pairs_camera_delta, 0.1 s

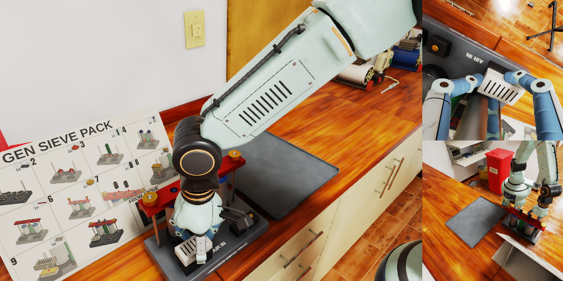R -25 210 552, -1 80 60, -81 35 -48, 37, tips 0 -24 145, 25 14 146, -23 14 145. Base. Camera 570, -2 -83 -55

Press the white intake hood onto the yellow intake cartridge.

position x=+0 y=+6 z=+4 grip=-15 thumb thumb_x=+1 thumb_y=+18 thumb_z=-8 index index_x=-34 index_y=-17 index_z=-21 middle middle_x=+31 middle_y=-10 middle_z=-16 | base forward=+0 left=+0 turn_left=+0.0
